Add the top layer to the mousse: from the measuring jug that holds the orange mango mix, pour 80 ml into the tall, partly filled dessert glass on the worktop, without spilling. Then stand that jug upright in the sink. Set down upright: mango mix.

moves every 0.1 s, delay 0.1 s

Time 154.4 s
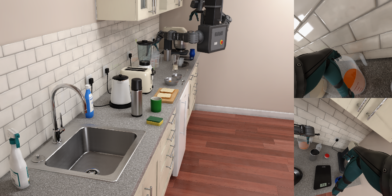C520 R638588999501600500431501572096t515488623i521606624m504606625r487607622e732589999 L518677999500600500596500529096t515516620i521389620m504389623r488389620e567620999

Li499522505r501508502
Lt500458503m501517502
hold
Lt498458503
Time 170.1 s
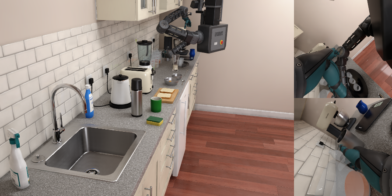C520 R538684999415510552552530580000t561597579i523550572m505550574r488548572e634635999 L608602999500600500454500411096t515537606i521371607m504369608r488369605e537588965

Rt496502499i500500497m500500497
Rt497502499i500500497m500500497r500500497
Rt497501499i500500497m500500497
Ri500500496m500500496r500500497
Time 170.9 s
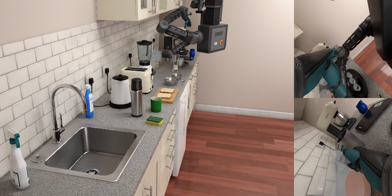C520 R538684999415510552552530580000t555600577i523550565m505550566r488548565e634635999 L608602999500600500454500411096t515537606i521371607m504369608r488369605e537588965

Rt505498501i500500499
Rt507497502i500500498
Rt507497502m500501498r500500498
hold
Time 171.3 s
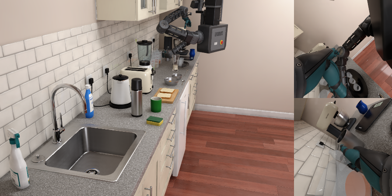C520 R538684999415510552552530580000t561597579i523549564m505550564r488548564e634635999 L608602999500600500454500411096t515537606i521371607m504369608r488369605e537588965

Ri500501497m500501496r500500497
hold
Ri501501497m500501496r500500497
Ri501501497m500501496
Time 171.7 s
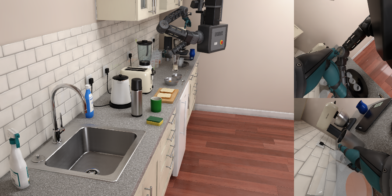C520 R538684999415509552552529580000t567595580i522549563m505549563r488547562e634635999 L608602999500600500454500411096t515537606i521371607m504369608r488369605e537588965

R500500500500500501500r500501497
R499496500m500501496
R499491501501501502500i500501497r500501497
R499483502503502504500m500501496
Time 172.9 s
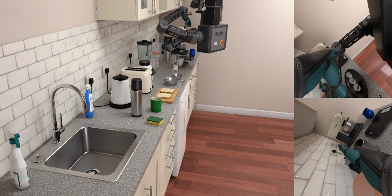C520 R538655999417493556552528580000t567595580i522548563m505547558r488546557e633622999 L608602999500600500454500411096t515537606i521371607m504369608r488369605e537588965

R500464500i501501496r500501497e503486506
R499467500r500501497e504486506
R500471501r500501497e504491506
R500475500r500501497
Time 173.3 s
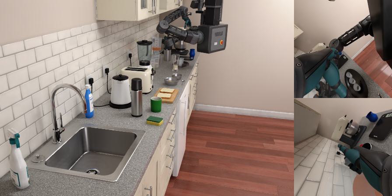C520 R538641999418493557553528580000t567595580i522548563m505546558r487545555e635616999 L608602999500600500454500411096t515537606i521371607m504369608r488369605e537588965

R500480500r500501497
R499487500r500501497
Rr500501497
Rm500502496
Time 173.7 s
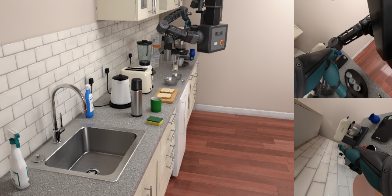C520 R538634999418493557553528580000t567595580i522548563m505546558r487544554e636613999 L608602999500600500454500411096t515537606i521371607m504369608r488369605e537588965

Rr500501497
hold
Rr500501497 B498503499
B496507497
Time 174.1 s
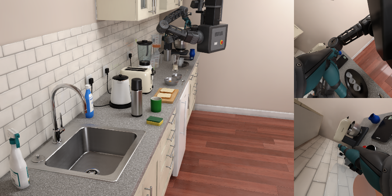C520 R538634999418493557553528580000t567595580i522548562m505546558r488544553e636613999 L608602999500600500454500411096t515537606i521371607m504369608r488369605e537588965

Ri501501496 B493513495
Rr500501497 B489518493
R500499500499500501500m500502496 B486523490
B483529488
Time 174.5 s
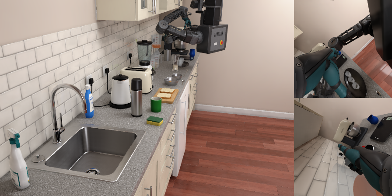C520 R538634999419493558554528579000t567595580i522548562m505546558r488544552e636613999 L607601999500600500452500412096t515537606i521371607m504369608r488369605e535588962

B480534486
L499500499 B476538485
B473542483
B470546481
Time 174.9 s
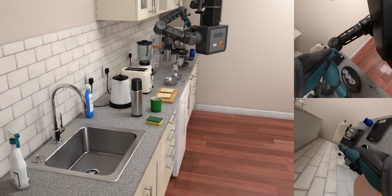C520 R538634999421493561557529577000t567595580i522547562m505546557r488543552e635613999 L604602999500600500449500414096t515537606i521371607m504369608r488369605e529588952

B467549479
B464552478
B461554477
R499500500 B458556476
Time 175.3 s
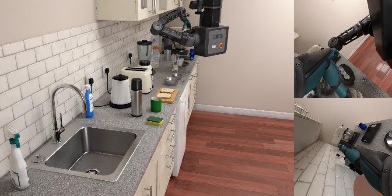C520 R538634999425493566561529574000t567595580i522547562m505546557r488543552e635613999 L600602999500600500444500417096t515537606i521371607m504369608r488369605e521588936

B455558475
B453559474
Rr500501497 B451560474
B450560474
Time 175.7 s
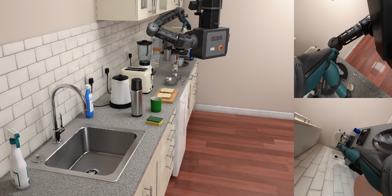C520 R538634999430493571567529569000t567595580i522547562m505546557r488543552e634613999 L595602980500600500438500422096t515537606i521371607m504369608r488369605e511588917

B448559473
B446557473
Rt497501500 B446556473
B446555474
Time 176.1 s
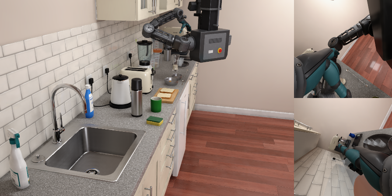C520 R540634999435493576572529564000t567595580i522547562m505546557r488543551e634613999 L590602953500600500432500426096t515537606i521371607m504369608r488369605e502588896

B446553474
B446550475
B448547476
B449544477
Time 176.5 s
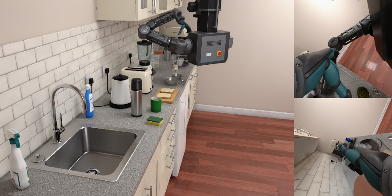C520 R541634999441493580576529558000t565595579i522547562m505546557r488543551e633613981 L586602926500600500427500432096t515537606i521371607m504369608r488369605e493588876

B451540478
B454537479
B458534481
B461530483
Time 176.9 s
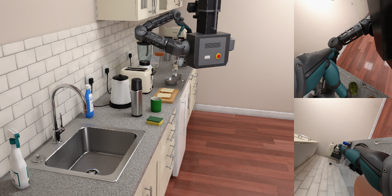C520 R543634992446493584580529553000t565595579i522547562m505546557r488543551e633613955 L583602904500600500423500436096t515537606i521371607m504369608r488369605e486588860

B464526485
B468523486
B473519488
B477516490
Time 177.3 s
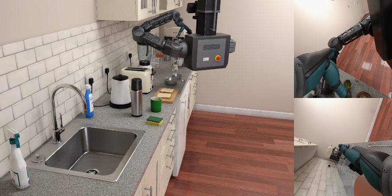C520 R545634979450493586582529550000t565595579i522547562m505546557r488543551e632613936 L580602889500600500420500440096t515537606i521371607m504369608r488369605e482588848

B482512493
B487508495
B493505497
hold
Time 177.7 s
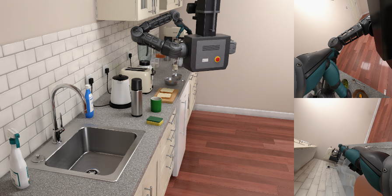C520 R546634972451493587583529548000t565595579i522547562m505546557r488543551e632613927 L579602882500600500419500441096t515537606i521371607m504369608r488369605e480588842

hold
hold
hold
hold
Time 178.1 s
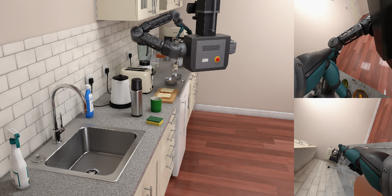C520 R546634972452493587583529548000t566595579i522547562m505546557r488543551e632613926 L579602882500600500419500441096t515537606i521371607m504369608r488369605e479588841

R507499503500501500500
R517499507500502500500
R528499512500503500500r500502497e521489509
R535498515500503501500m500502496e522476508
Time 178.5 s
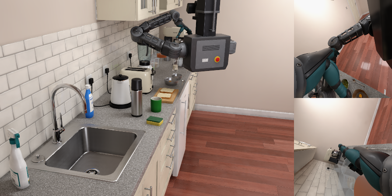C520 R550634974453493588584528547000t566595579i522547562m505546557r488543551e634612927 L579602882500600500419500441096t515537606i521371607m504369608r488369605e479588841

R542498518501504500500e524466506
R547498520501505500500e526464504 L500501501
R550498522500505500500e529470504 L497505507
R551498522500506500500e533481505 L494511514
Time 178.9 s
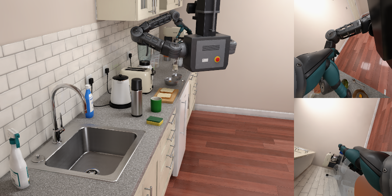C520 R567634981458492590586527543000t566595579i522547562m505545557r488543551e644601930 L579602882500600500419500441096t515537606i521371607m504369608r488369605e479588841

R551499522500506500500e535488505 L490517523500499500500
R551499521500505500500e532485502 L487521529
R550498521500505500500e531484500 L484526536501499500500
R550498522500506499500e532489500 L482530541501499500500
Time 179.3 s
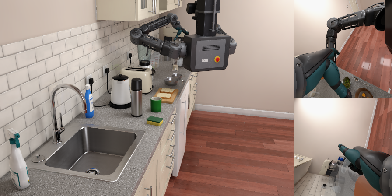C520 R589633990464492593589526537000t566595579i522547562m505545557r488543551e658593931 L575609892501600500420500441096t515537606i521371607m504369608r488369605e478592842

R549500523499506497500e533494500 L481532543501498500500
R546501523497505495500e531495499 L481532543
R530503519493503493500 L481532543501498500500
R513504514490502491500 L480532543
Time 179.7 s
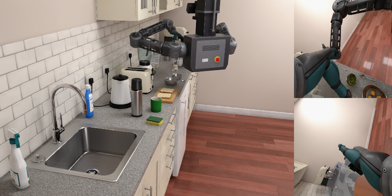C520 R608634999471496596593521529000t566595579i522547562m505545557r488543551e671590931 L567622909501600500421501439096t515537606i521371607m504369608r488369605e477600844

R499504509489501489500 L480532542502499501500
R495506507489500489500 L481532542502498501500
R493505506490500490500e494501501 L482532543502497500500e505511511
R494504506490500491500e495503501 L482530544502496500500
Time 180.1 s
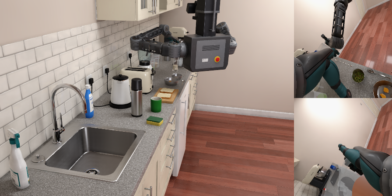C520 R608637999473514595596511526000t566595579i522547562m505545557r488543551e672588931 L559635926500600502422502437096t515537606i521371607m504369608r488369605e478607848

R494504506491500492500 L485526542505492500500
R495504505492500492500 L489521540507487500500
R496503503494500494500 L493515536508484499500
R496502503495499495500 L495512532508483499500
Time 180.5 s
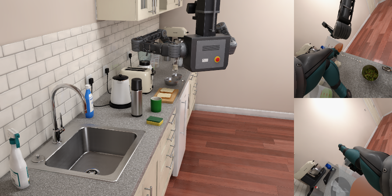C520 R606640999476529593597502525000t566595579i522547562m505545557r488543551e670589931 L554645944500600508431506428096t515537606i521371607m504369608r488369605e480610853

R497501503495499496500 L496510530509483499500
R498501502496500497500 L497509530509483500500
R499500501 L496509530509483500500e507502512
R500500501499500499500 L497510530509484500500e508503513
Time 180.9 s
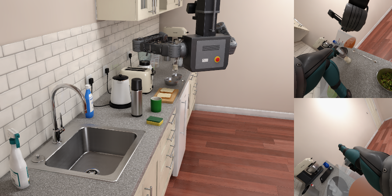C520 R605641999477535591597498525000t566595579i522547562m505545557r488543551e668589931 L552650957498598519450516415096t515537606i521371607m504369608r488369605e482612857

L497511529509484499500e509505514
L497510530509483499500
L496509530509483499500
L496510530509483500500
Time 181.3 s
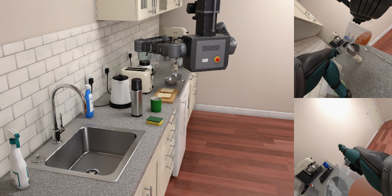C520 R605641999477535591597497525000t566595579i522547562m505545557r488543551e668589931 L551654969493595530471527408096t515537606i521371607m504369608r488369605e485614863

L497511530508483500500
L498510530508483500500
L497510531509484500500
L497511530509484500500
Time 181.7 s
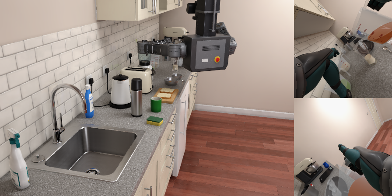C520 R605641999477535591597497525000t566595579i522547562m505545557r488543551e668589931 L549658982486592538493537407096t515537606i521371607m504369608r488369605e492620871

L496512529508484499500
L497513529508484499500e527511521
L497519526507485500500
L498526522506488501500
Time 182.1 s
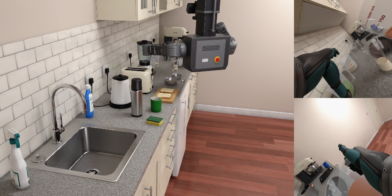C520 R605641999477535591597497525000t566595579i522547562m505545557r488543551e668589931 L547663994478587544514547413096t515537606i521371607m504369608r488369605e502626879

R500499500 L499532513504493500500
L500533506503497500500
L499531502
L499527501e506510501
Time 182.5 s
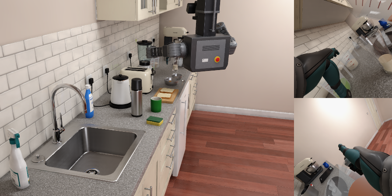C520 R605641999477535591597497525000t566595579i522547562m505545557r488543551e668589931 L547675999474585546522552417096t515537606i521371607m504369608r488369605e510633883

R500499500 L500521501500500500500
L500515500
L500509500
hold
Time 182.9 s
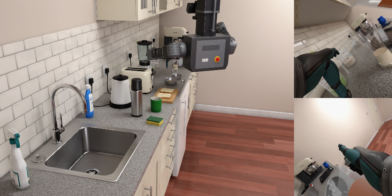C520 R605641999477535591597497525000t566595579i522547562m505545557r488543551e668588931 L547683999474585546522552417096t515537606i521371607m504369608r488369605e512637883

hold
L500500500
hold
hold
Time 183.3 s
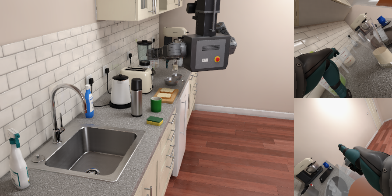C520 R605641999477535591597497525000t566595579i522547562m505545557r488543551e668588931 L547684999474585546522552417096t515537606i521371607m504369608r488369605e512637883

R498499498498501498500
R495499497496502495500
R493500500494502492500
R493500505492501491500
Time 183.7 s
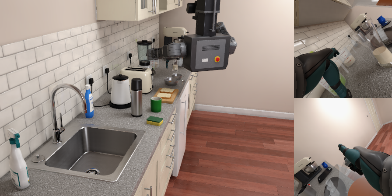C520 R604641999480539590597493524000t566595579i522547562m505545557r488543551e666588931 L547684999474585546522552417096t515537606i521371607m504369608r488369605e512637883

R493500507490500491500
R493499507490500491500
R493500506490500490500
R493499507490500490500
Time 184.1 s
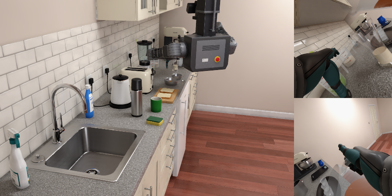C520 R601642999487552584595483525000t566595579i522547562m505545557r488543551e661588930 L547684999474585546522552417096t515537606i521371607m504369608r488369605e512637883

R492496507490500491500e488505500
R493494507491500491500e491509501
R494494506491500491500
R495494505492500492500
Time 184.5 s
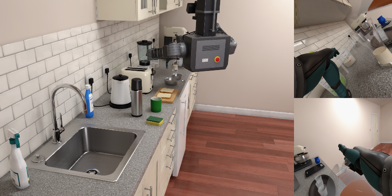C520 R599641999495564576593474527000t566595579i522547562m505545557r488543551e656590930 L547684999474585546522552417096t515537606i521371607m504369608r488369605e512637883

R495493505493500494500
R495494504495499495500
R496495504495499495500
R497495503496500496500
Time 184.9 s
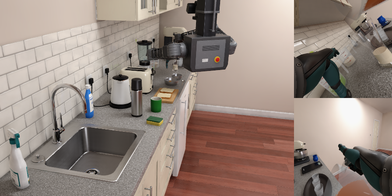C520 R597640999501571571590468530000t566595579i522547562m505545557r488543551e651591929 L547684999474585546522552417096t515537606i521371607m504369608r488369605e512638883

R498496503496500497500
R498496502497500497500i501501496
R498497502497500497500
R497497502497500497500
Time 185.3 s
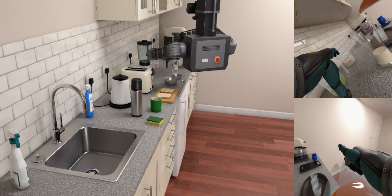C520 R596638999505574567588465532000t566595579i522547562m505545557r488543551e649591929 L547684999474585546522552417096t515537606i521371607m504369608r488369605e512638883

R498496503497500497500
R498496502497500497500
R498497502497500498500
R497497502497500498500
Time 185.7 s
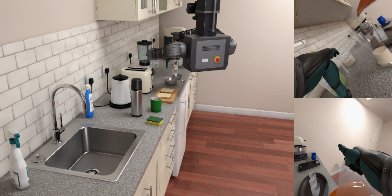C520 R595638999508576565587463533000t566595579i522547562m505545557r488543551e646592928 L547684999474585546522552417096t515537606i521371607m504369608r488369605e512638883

R497496503497500497500
R498496502497500497500
R498497502497500498500
R499497502498500498500
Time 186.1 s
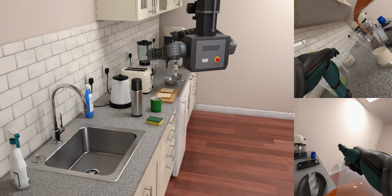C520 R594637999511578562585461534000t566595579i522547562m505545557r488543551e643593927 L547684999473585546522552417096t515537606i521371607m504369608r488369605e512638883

R498498501
R499498501499500499500
hold
R500499500
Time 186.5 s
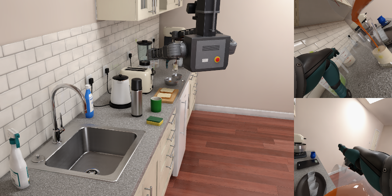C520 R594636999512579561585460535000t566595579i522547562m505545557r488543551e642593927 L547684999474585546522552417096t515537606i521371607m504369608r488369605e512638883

hold
hold
hold
hold
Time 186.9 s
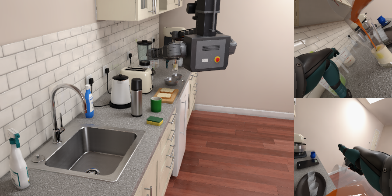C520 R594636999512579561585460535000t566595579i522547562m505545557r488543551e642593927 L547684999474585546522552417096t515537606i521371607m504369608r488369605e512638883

hold
hold
hold
hold
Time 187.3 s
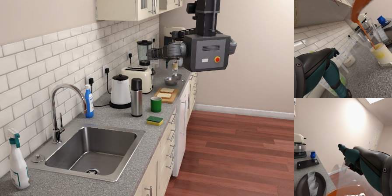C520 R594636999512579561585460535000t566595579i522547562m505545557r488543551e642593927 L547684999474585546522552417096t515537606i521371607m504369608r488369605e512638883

hold
hold
hold
hold
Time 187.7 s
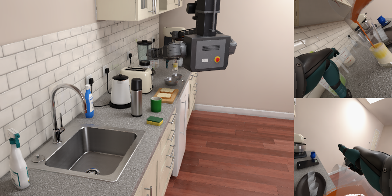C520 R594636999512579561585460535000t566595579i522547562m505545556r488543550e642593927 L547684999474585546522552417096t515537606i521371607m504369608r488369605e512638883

hold
hold
Rr500502497
hold
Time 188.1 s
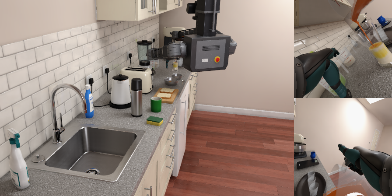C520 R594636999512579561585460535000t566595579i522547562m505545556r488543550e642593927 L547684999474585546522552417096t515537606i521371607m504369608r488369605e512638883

hold
hold
hold
hold
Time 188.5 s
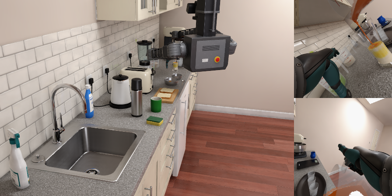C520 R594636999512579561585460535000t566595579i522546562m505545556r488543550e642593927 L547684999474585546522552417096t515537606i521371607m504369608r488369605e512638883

hold
hold
hold
hold
